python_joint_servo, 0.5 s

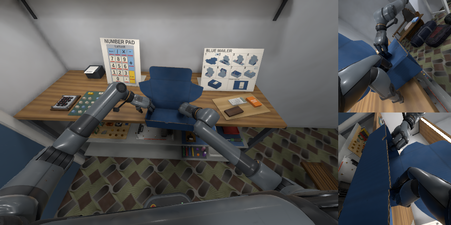R joints 4 38 -31 119 12 -42 -7, 567 -145 902, 55 -11 -83, 58 76 28, 0, tips 10 40 121, 24 51 124, 6 53 126, -14 43 56. L joints 38 35 -30 90 85 -75 -68, 589 77 911, 18 -17 -97, 18 97 -13, 46, tips 12 -3 125, 25 -65 125, 6 -66 126, -13 -42 67. Torso joints 682. Base. Head -6 49. Camera 121 -9 1434, 65 -6 -76, -10 -100 0
right.servo_j([0.074, 0.666, -0.547, 2.071, 0.206, -0.730, -0.123])
right.gripper.move(0.000)
right.move_thumb(0.010, 0.040, 0.121)
right.move_index(0.024, 0.051, 0.124)
right.move_middle(0.006, 0.053, 0.126)
right.move_ring(-0.014, 0.043, 0.056)
left.servo_j([0.658, 0.614, -0.525, 1.570, 1.486, -1.302, -1.183])
left.gripper.move(0.046)
left.move_thumb(0.012, -0.003, 0.125)
left.move_index(0.025, -0.065, 0.125)
left.move_middle(0.006, -0.066, 0.126)
left.move_ring(-0.013, -0.042, 0.067)
torso.move(0.682)
base.move(0.000, 0.000, 0.000)
head.move(-0.100, 0.862)

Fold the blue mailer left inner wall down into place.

right.servo_j([0.083, 0.661, -0.558, 2.038, 0.220, -0.724, -0.127])
right.move_thumb(0.019, 0.064, 0.110)
right.move_index(0.023, 0.035, 0.117)
right.move_middle(0.006, 0.035, 0.116)
left.servo_j([0.675, 0.603, -0.542, 1.523, 1.484, -1.318, -1.193])
left.gripper.move(0.061)
left.move_thumb(0.009, 0.023, 0.117)
left.move_index(0.024, -0.058, 0.123)
left.move_middle(0.006, -0.060, 0.123)
left.move_ring(-0.013, -0.042, 0.070)
torso.move(0.681)
head.move(-0.102, 0.862)
